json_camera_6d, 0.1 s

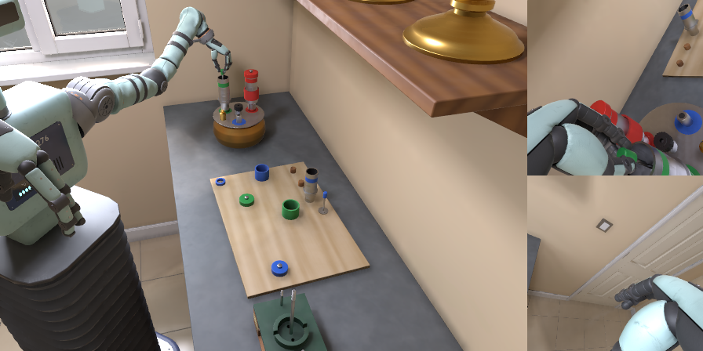R -236 33 423, 0 79 62, 91 26 -33, 81, tips 13 -10 103, 18 89 104, 3 90 105. L -157 -401 1527, 0 79 62, -99 -7 9, 6, tips 13 -29 105, 20 -48 106, 5 -47 106. Base. Camera 920, 0 -79 -62
{"right": {"position": [-0.236, 0.033, 0.423], "rotation": [0.418, -0.560, 0.716, 0.909, 0.257, -0.329], "gripper": 0.081, "thumb": [0.013, -0.010, 0.103], "index": [0.018, 0.089, 0.104], "middle": [0.003, 0.090, 0.105]}, "left": {"position": [-0.157, -0.401, 1.527], "rotation": [-0.119, 0.614, -0.780, -0.993, -0.074, 0.094], "gripper": 0.006, "thumb": [0.013, -0.029, 0.105], "index": [0.020, -0.048, 0.106], "middle": [0.005, -0.047, 0.106]}, "base": [0.000, 0.000, 0.000]}

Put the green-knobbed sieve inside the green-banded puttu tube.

{"right": {"position": [-0.237, 0.033, 0.423], "rotation": [0.418, -0.562, 0.714, 0.909, 0.257, -0.329], "gripper": 0.081, "thumb": [0.013, -0.010, 0.103], "index": [0.018, 0.089, 0.104], "middle": [0.003, 0.090, 0.105]}, "left": {"position": [-0.156, -0.388, 1.537], "rotation": [-0.120, 0.615, -0.780, -0.993, -0.074, 0.095], "gripper": 0.000, "thumb": [0.015, -0.036, 0.103], "index": [0.019, -0.044, 0.105], "middle": [0.005, -0.046, 0.104]}, "base": [0.000, 0.000, 0.000]}
